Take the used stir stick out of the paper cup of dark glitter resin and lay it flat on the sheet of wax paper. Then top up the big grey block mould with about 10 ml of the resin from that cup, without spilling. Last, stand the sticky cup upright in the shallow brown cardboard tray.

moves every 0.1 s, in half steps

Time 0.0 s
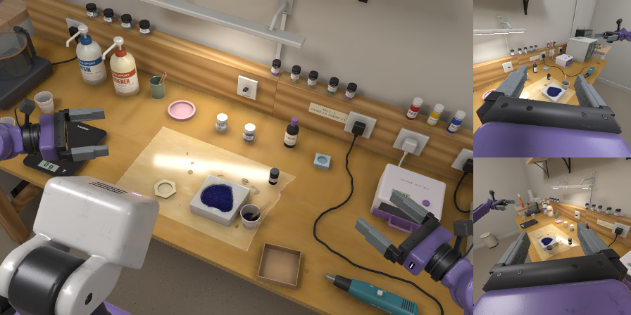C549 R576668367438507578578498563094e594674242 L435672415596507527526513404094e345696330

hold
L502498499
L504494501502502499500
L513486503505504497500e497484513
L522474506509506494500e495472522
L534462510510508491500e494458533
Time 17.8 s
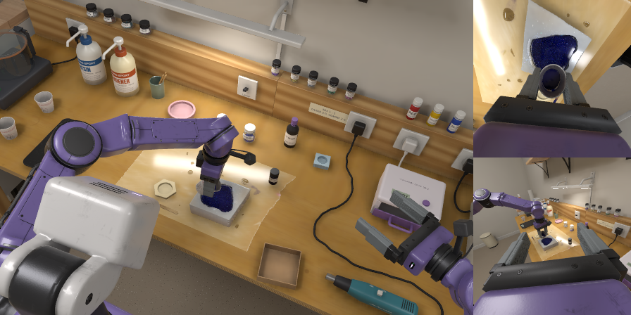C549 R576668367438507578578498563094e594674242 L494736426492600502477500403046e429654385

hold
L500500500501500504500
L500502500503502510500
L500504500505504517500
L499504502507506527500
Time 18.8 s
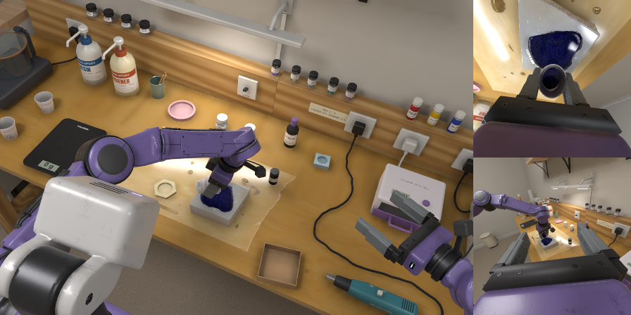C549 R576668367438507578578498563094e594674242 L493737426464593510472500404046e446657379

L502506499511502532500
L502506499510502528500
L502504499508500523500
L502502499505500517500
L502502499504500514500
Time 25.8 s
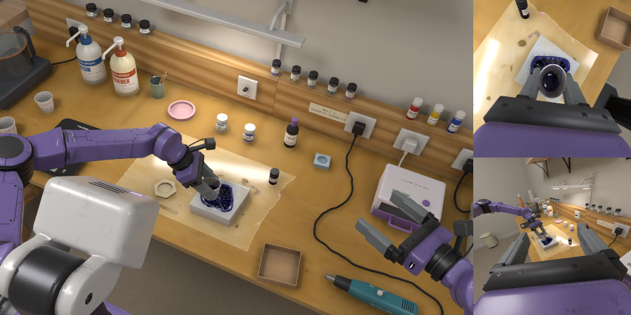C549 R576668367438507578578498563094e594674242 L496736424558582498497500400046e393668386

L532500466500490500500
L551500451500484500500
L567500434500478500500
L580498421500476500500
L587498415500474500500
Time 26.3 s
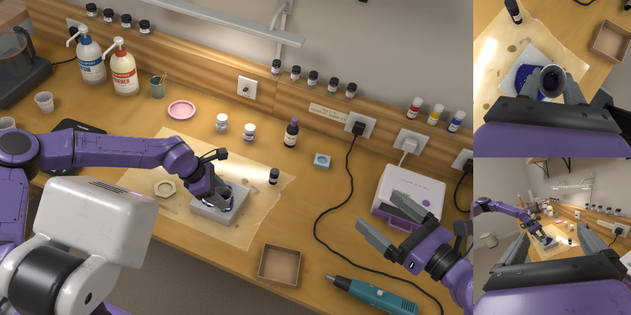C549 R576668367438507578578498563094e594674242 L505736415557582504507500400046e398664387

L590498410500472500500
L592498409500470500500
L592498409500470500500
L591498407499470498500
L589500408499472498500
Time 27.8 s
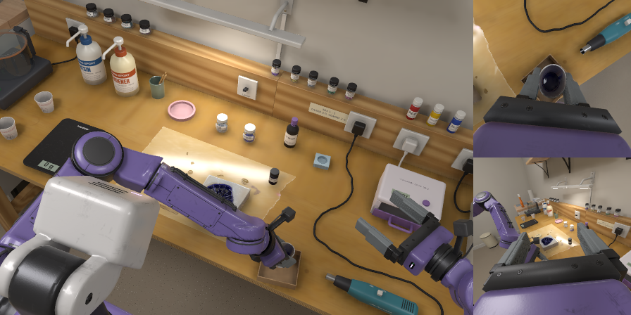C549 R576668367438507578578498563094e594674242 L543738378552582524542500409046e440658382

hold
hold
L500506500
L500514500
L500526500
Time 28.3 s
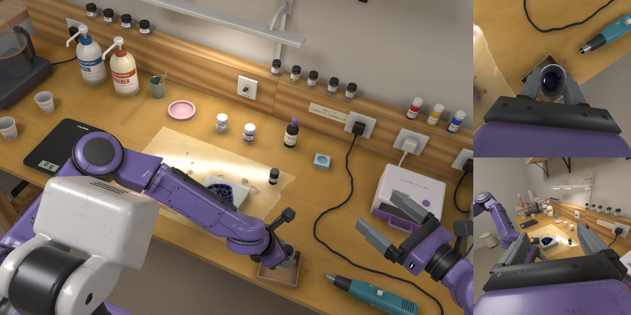C549 R576668367438507578578498563094e594674242 L543738378552582524542500409046e440658382

L500534500
L498538501
L498536501
L498528501
L500518500
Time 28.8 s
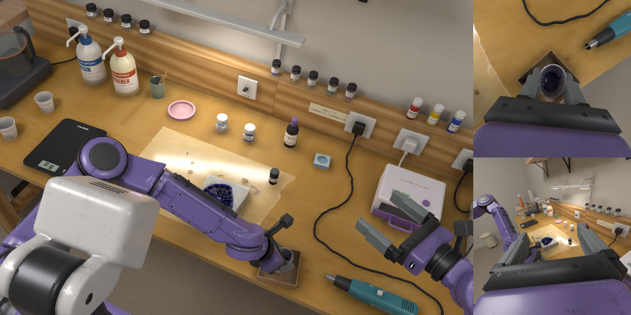C549 R576668367438507578578498563094e594674242 L543745378552582524542500409046e441662382

hold
L500504500
hold
hold
hold
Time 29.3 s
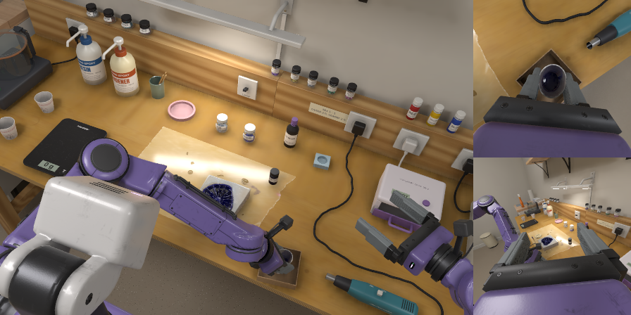C549 R576668367438507578578498563094e594674242 L543746378552582524542500409046e442663382

L500500500500498500520
hold
hold
hold
L498498499
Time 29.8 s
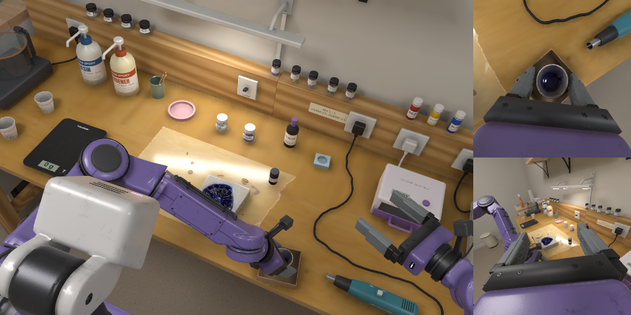C549 R576668367438507578578498563094e594674242 L543746378552582525543500410066e442663382

L495492497
L488482495
L481468491500500500503
L472452487500502500508
L465434485e466448503
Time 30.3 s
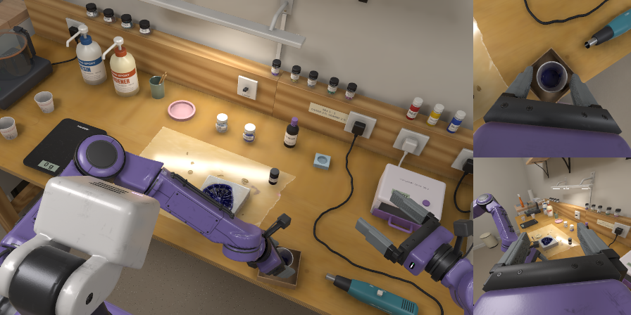C549 R576668367438507578578498563094e594674242 L541742376552582525543500410074e440660383

L460420484500500500506e459436501
L462404481
L462398481
L466398482
L471412485
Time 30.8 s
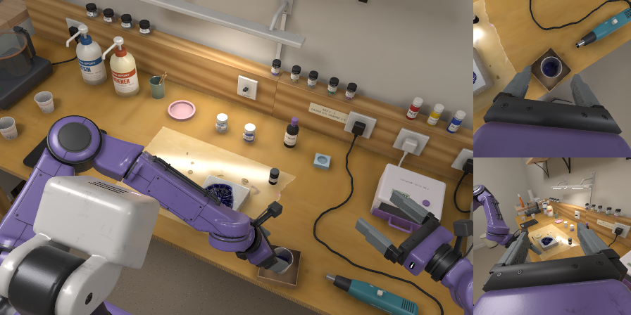C549 R576668367438507578578498563094e594674242 L534725373552582525543500410080e431648383

L478430489
L486454493
L493474496
hold
hold
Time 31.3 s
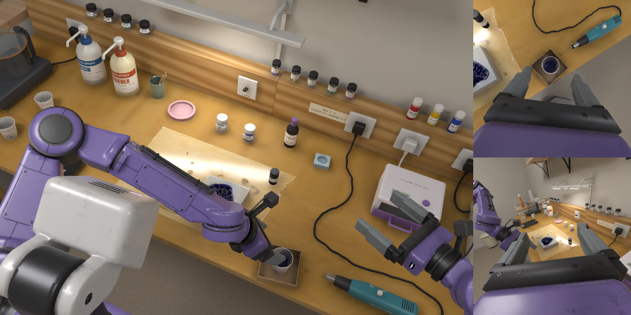C549 R576668367438507578578498563094e593674242 L531716372552582525543500410080e427643382

L498498501
hold
hold
hold
hold
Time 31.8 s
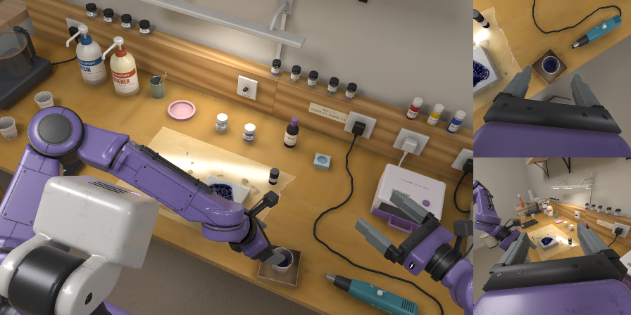C549 R576668367438507578578498563094e593674242 L531716372552582525543500410080e426643382

hold
hold
hold
hold
hold
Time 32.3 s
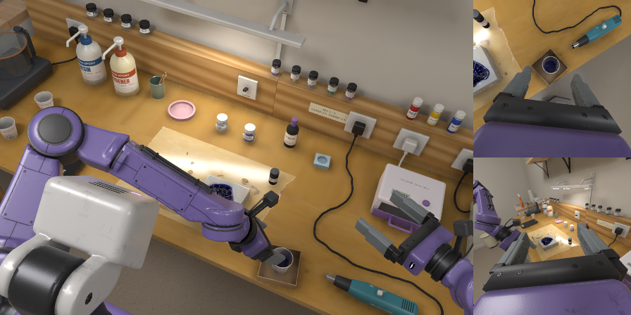C549 R576668367438507578578498563094e593674242 L531716372552582525543500410080e426643382

hold
hold
hold
hold
hold
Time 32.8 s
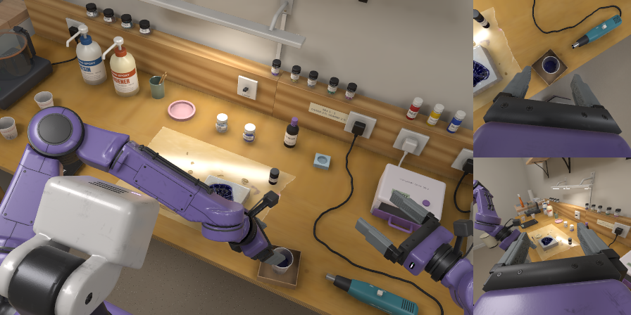C549 R576668367438507578578498563094e593674242 L531716372552582525543500410080e426643382

hold
hold
hold
hold
hold
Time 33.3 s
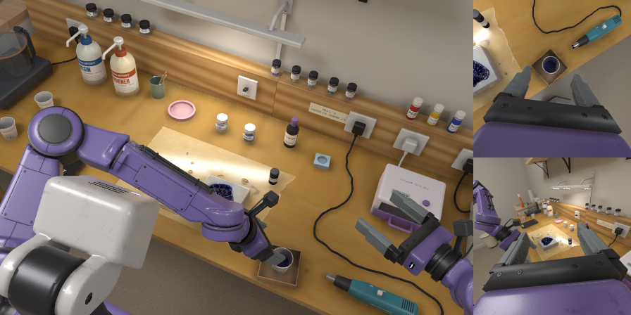C549 R576668367438507578578498563094e593674242 L531716372552582525543500410080e426643382

done
